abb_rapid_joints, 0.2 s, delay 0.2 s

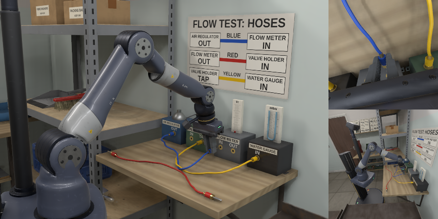R joints -23 46 70 1 49 -5, 601 232 911, 23 12 -97, -46 89 0, 14. Torso joints 470. Base. Camera 82 -961 1345, 26 94 -21, 96 -27 1
MoveAbsJ [-22.7,45.8,69.9,1.4,49.2,-5.4], vmax, fine, tool0;
g_MoveTo 14.5;
Set_torso [469.6];
Set_base [0.0,0.0,0.0];

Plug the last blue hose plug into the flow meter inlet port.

MoveAbsJ [-22.7,46.9,67.9,2.0,49.9,-6.2], vmax, fine, tool0;
g_MoveTo 0.0;
